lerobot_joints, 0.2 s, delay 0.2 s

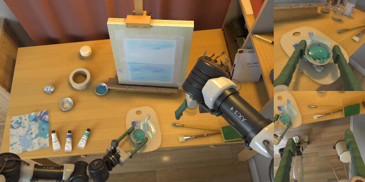R joints 2 137 32 105 -70 35 137, 531 -440 1087, 0 0 -100, 0 -100 0, 124. L joints 87 4 -112 90 27 -45 -117, 554 -210 788, 65 -66 -38, -71 -71 0, 66. Torso joints 380. Camera 208 -269 1967, 44 4 -90, -6 -100 -7
{"right_j1.pos": 1.9, "right_j2.pos": 137.1, "right_j3.pos": 31.7, "right_j4.pos": 105.0, "right_j5.pos": -70.0, "right_j6.pos": 35.4, "right_j7.pos": 136.8, "right_grip.pos": 100, "left_j1.pos": 87.3, "left_j2.pos": 3.7, "left_j3.pos": -111.6, "left_j4.pos": 89.7, "left_j5.pos": 26.8, "left_j6.pos": -44.9, "left_j7.pos": -117.3, "left_grip.pos": 53, "t1.pos": 379.9}

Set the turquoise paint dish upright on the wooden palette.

{"right_j1.pos": 1.9, "right_j2.pos": 137.0, "right_j3.pos": 31.7, "right_j4.pos": 105.1, "right_j5.pos": -70.0, "right_j6.pos": 35.4, "right_j7.pos": 136.8, "right_grip.pos": 100, "left_j1.pos": 84.7, "left_j2.pos": -0.2, "left_j3.pos": -114.2, "left_j4.pos": 87.2, "left_j5.pos": 31.4, "left_j6.pos": -46.2, "left_j7.pos": -119.9, "left_grip.pos": 50, "t1.pos": 379.9}
